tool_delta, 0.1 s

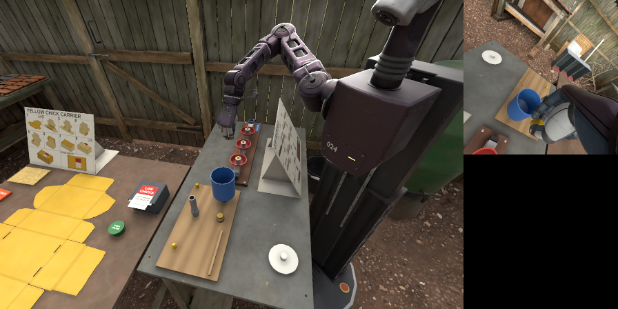R -14 472 667, 4 99 10, -39 11 -92, 9, tips 13 27 104, 20 46 105, 5 51 106, -8 36 47, -18 35 43. Base. Camera 758, -2 65 76, 100 3 0

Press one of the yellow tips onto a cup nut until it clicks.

R500450537501502507491t499508498i500499499m500493497r500499501l500500500 B500500500
